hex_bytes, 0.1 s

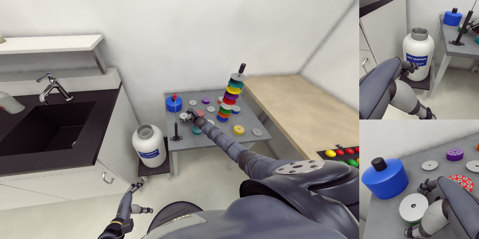R 41 664 609, -66 67 34, 46 0 89, 80, tips 15 -1 124, 24 94 125, 7 94 125, -10 41 66, -22 39 60. L -151 626 90, 55 77 33, 52 0 -85, 96, tips 15 12 123, 21 -106 124, 4 -106 125, -13 -107 122, -28 -104 102. Base. Head -21 49. Camera 1135, 0 75 66, 100 0 0

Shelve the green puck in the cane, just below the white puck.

7EB7FF82580080080028D800800800800800800800800800800800800800800800800800800800800800000800800800800800800800800800800800800800800800800800800800800
